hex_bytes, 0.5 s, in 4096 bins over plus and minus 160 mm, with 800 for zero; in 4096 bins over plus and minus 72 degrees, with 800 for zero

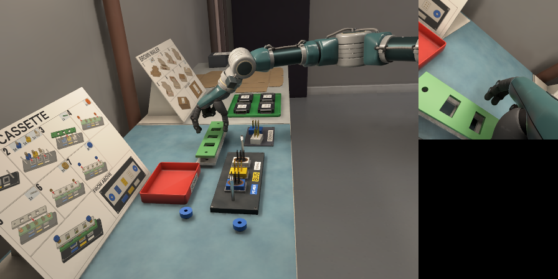R -29 404 966, 1 100 0, -98 1 20, 69, tips 15 5 124, 24 88 125, 6 89 126, -10 41 63, -22 39 57. Base. Camera 1325, -4 42 91, 100 9 0

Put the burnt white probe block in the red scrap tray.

A1B6475768008008006687FF8498008007BD8008017BD8008018028127FA7FC82B800800800
